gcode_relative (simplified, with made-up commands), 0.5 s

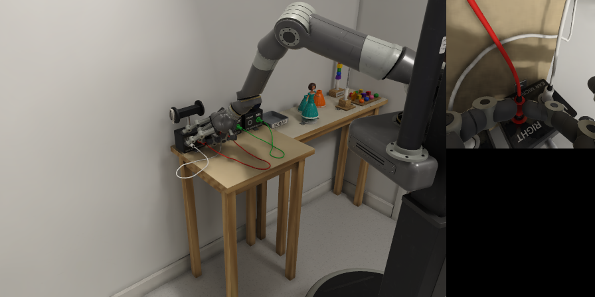R 640 486 44, 31 60 -73, -25 80 55, 5, tips 0 -17 159, 30 95 176, 0 12 161, -30 95 176. Camera -628 769 703, 85 -24 -47, -29 -96 -4

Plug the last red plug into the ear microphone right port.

G91 G1 X-4.0 Y-0.6 Z-1.6 A0.8 B-3.0 C-2.2 S19.2
M100 (thumb) 0.0 -30.5 16.3
M100 (index) 0.0 27.9 -17.4
M100 (middle) 0.0 45.2 28.5
M100 (ring) 0.0 25.6 -15.3
